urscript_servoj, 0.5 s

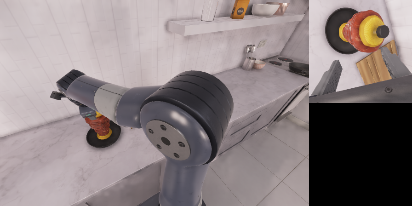R joints -26 12 85 -17 55 128, 517 167 320, 53 -1 -85, 85 -9 53, 70. Torso joints 579. Base. Camera 17 115 701, 69 -36 -63, -46 -89 0
servoj([-0.4621, 0.2177, 1.4793, -0.3049, 0.9648, 2.2408])
rq_move(92)
set_torso([0.579])
set_base([0.000, 0.000, 0.0000])

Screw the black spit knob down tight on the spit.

halt
